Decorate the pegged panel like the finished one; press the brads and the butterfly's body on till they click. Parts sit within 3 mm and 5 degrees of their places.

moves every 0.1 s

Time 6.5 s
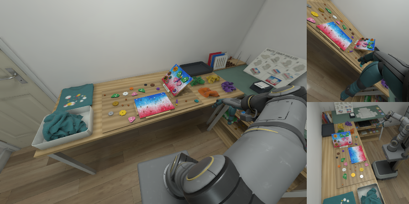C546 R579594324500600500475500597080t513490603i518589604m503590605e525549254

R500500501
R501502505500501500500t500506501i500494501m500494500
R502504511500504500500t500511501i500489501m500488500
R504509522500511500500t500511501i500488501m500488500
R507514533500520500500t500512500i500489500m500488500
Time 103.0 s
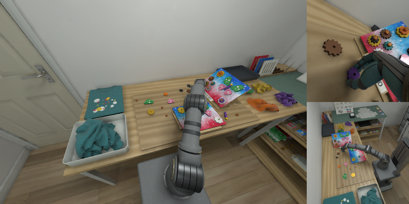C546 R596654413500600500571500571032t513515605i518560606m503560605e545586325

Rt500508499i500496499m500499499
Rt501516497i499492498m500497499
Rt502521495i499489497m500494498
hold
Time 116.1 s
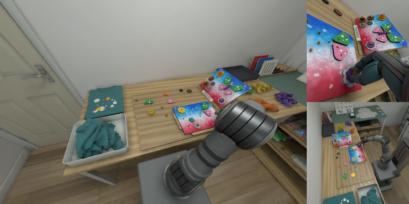C546 R610646348500600500546500589009t512528605i518550605m504551606e550556282

Rt500498500i500501499m500502499
R500497501t500498500i500502499m500502499
R500495501t500497500i500503500m500503500
R500493501t500496500i500505500m500504500
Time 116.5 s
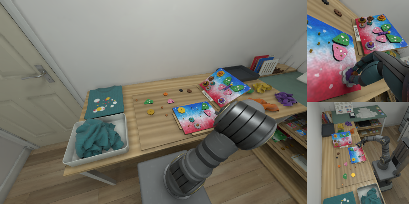C546 R610645348500600500546500589015t512525605i518552605m504554605e549556282

R500492501m500503500
R501492501
R502494503
R503495504
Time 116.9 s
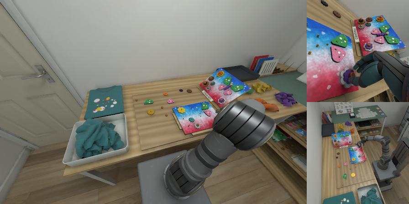C546 R610642348500600500546500589021t512522605i518556605m504557605e549556281

R504497505
R504498505
R504499506
R504500506
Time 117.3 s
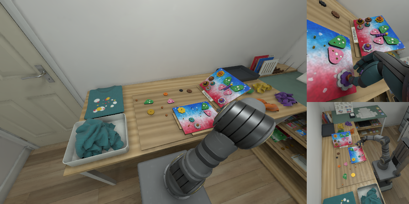C546 R612641350500600500546500589021t512522605i518556605m504557605e549556282

R504501506
R504501506
R504501505
R503503504
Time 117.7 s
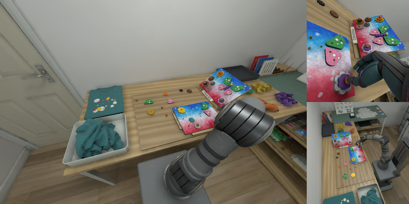C546 R613642352500600500546500589021t512522605i518556605m504557605e551557283

R501505502
R500506501
R500506501
R500508501
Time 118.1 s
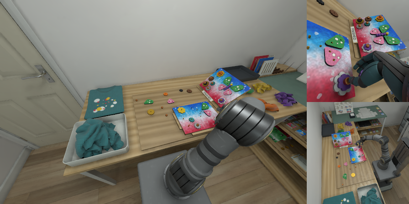C546 R614643352500600500546500589021t512522604i518556605m504557605e552558284

R500510501i499501500
R500512501
R500513501t500499500
R500515501
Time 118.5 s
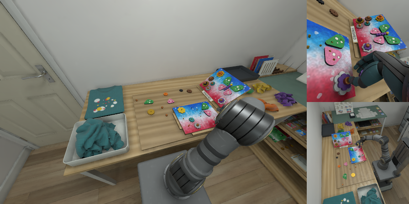C546 R615639353500600500545500589021t513523604i517557605m504557605e554554285

R500518501
R501501502500500500500
R500501502t499498502
hold
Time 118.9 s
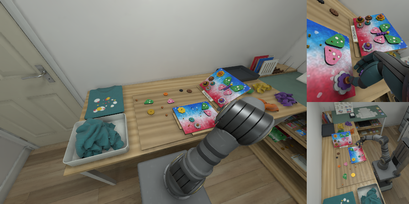C546 R615639353499600499545501589022t513522604i517557605m504557605e554554285

hold
Rt499499501
hold
hold
R499501501t499492500i500506500m500506500
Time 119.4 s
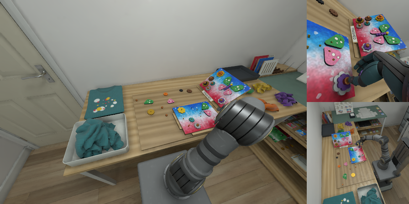C546 R614643352500600500546501589022t513522605i517557605m504557605e552558284

R499498501t498484499i500511500m500511500
R499492501t499476498i500516500m500516500
R500485501t500473497i500517500m500517500
R511484505500496500500t501484499i500516500m500516500
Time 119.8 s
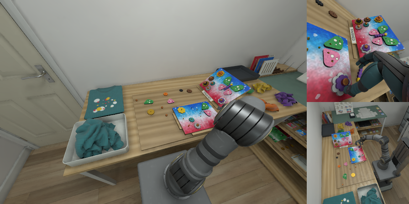C546 R614640352500600500546500589066t512497604i517576605m504576606e551557284

R526488511500490500500t500494500
R540501517500487500500t500501501
R545517519500486500500
R537527516500489500500
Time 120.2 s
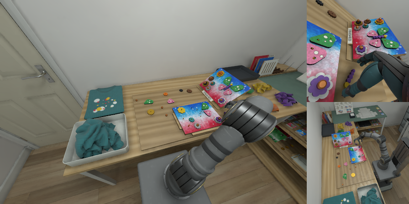C546 R627641358499600499532501595075t512495604i517583605m504583605e561563288

R524528510
R511521505
R503511502501500499500
R500504501
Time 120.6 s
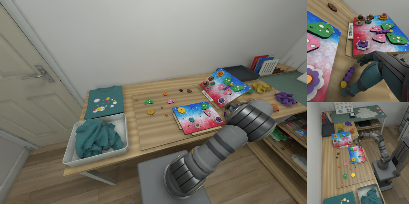C546 R631648359500600500529500596075t512495604i517583605m504583605e569569291

hold
hold
R499503500
R499507500
R499511500
